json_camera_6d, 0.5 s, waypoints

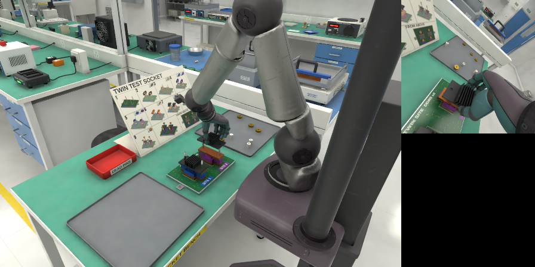R 44 15 1026, -1 84 54, 61 -42 67, 46, tips 15 16 124, 21 77 126, 4 77 126, -12 70 122, -27 72 110. Base. Camera 680, 1 -85 -53
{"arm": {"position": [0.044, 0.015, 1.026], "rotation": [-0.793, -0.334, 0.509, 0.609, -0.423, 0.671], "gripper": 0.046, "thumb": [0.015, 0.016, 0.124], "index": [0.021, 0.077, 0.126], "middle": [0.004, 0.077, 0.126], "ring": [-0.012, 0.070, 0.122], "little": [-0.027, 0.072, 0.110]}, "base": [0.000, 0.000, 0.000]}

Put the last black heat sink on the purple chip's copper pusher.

{"arm": {"position": [0.044, 0.025, 1.033], "rotation": [-0.795, -0.337, 0.504, 0.606, -0.427, 0.671], "gripper": 0.031, "thumb": [0.016, 0.038, 0.120], "index": [0.020, 0.064, 0.124], "middle": [0.005, 0.068, 0.124], "ring": [-0.012, 0.070, 0.122], "little": [-0.027, 0.072, 0.110]}, "base": [0.000, 0.000, 0.000]}
